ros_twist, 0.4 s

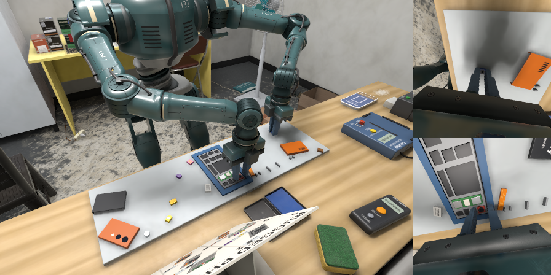R 514 25 35, 0 0 -100, 0 100 0, 25. L 395 270 27, 0 0 -100, 98 -21 0, 12. Base. Camera 869 -296 533, -68 40 -61, 51 86 -1

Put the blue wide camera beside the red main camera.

right_twist: {linear: {x: 0.001, y: -0.020, z: 0.024}, angular: {x: 0.00, y: 0.00, z: 0.04}}
right_gripper: {position: 0.025}
left_twist: {linear: {x: 0.008, y: -0.019, z: 0.039}, angular: {x: 0.00, y: 0.00, z: 0.01}}
left_gripper: {position: 0.008}
cmd_vel: {linear: {x: 0.000, y: 0.000}, angular: {z: 0.000}}
